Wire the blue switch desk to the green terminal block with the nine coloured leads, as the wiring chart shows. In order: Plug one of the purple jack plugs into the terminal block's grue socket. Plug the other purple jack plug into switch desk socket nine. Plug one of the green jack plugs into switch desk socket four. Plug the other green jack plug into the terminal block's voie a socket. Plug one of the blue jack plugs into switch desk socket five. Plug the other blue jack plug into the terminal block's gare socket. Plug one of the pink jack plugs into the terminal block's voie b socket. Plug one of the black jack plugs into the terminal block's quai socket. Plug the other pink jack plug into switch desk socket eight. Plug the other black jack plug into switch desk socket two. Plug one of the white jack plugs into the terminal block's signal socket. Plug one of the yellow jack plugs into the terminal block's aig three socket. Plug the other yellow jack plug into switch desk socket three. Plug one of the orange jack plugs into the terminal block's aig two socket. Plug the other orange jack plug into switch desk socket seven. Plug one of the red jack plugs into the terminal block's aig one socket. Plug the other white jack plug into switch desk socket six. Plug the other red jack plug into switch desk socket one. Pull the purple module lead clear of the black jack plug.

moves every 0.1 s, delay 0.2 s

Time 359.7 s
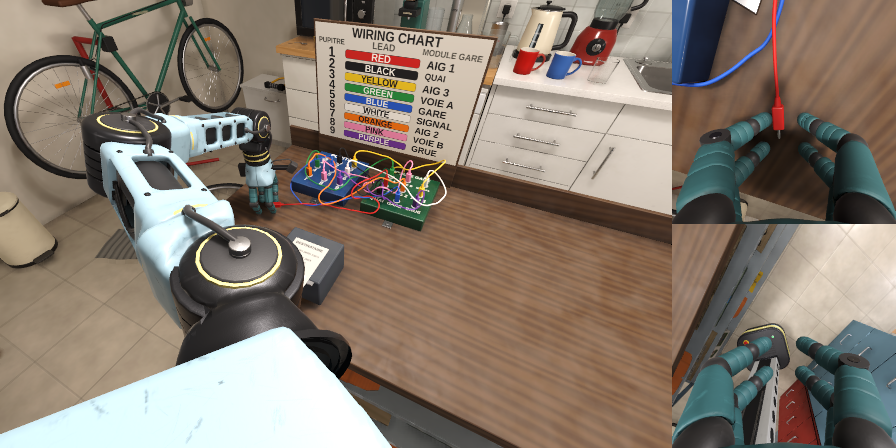C543 R608581199500600500519500402024t519480631i519520631m481520631r481480631e577539130 L454627406501600500501500400025t519521631i519480631m481477631r481523631e434548336 E566544

Lt500506502i500491503m500496503r500507503
Lt500508503i500487504
L500498499t500508503i500486504m500490504
L505493499t500503501i500495502
L511487499t500502500
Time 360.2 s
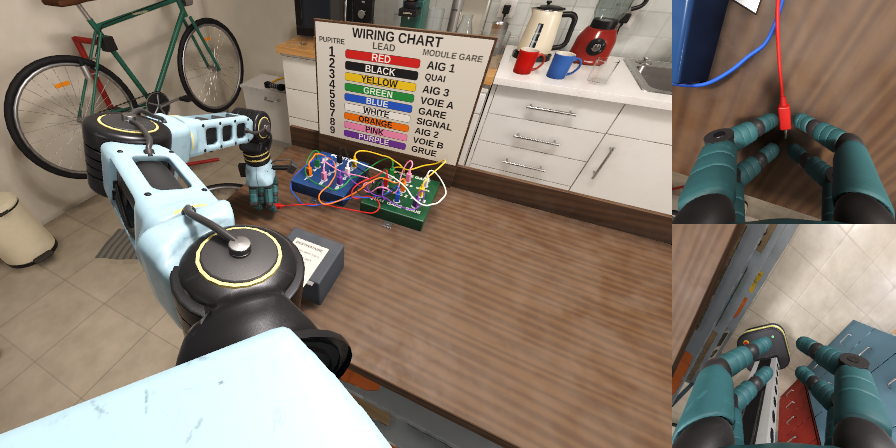C543 R608581199500600500518500402024t519480631i519520631m481520631r481480631e577539130 L454627406501600500501500400019t519518630i519484630m481485630r481514629e434548336 E566544

L519482499t500499499i500502499
L524480499
L524482499500500501500t500499500
L520487499
L512493499
